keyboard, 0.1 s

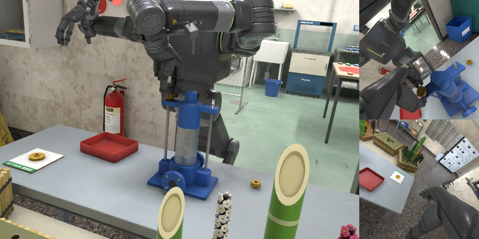R -377 132 1249, 0 100 0, -50 0 -86, 96, tips 15 -12 123, 21 106 124, 4 106 125, -13 107 122, -28 104 102. L -12 203 830, 0 100 1, -44 1 -90, 31, tips 15 -24 124, 24 -69 126, 6 -70 126, -10 -40 66, -21 -39 59. Base. Camera 455, 2 31 95, 100 -7 0

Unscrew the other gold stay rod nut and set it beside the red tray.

L> x1
